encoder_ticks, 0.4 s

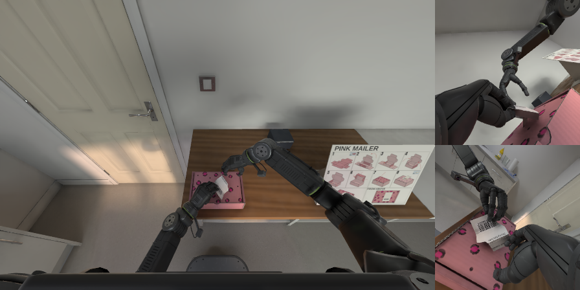R joints 35 33 -49 98 72 -68 -43, 459 -69 996, 0 3 -100, 10 99 3, 45, tips 13 11 104, 18 68 105, 3 68 105, -11 69 102, -23 71 91. L joints -22 7 -17 104 121 -27 -122, 393 5 982, 63 -57 -53, -39 36 -85, 0, tips 13 -35 103, 18 -41 104, 3 -43 105, -10 -43 101, -23 -41 92. Torso joints 902. Base. Head 0 49. Camera 130 -1 1569, 66 0 -75, 0 -100 0
2445,2429,1489,3163,2871,1276,1561,45,13,11,104,18,68,105,3,68,105,-11,69,102,-23,71,91,1802,2129,1851,3229,3419,1739,665,0,13,-35,103,18,-41,104,3,-43,105,-10,-43,101,-23,-41,92,902,0,0,2048,2047,2603

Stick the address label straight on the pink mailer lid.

2441,2417,1483,3150,2862,1285,1557,45,13,11,105,18,68,105,3,68,105,-11,69,102,-23,71,91,1783,2106,1885,3189,3440,1683,618,0,17,-44,100,17,-35,101,3,-43,104,-10,-43,102,-23,-41,92,902,0,0,2048,2048,2603
